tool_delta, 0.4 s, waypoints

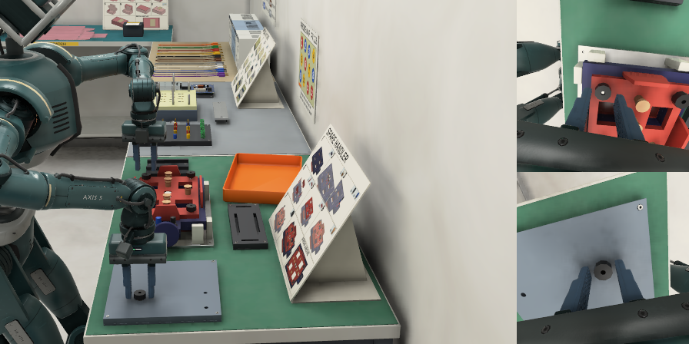R -228 745 1326, 0 100 0, -100 0 -8, 34. L -291 667 1869, 1 100 -1, 100 -1 -3, 32. Base. Camera 763, 1 34 94, 100 -2 0

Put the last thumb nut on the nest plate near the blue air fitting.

R500500500500500499466 L500500500 B500500500
